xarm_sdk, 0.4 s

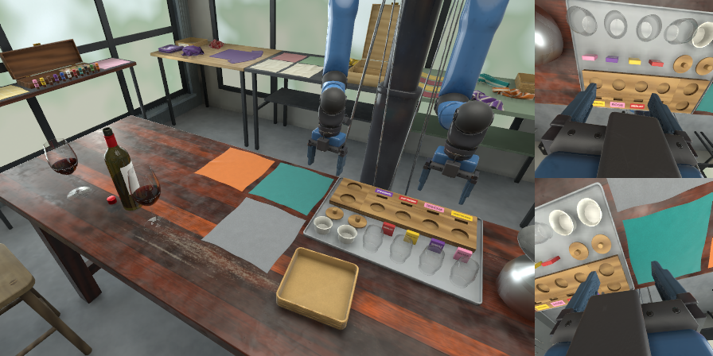R 459 -43 175, 0 0 -100, 0 -100 0, 94. L 425 297 200, 0 0 -100, 1 -100 0, 94. Base. Camera 1229 299 724, -65 -49 -59, -60 80 -1
right.set_servo_cartesian([458.7, -42.7, 174.8, 180.0, 0.0, 0.0])
right.set_gripper_position(850)
left.set_servo_cartesian([425.1, 296.7, 200.2, -180.0, 0.0, 0.4])
left.set_gripper_position(850)
base.move(0.0, 0.0, 0.0)

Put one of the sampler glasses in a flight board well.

right.set_servo_cartesian([458.9, -42.8, 175.0, 180.0, 0.0, 0.0])
left.set_servo_cartesian([473.1, 251.1, 180.5, -179.9, 0.2, 2.8])
left.set_gripper_position(678)
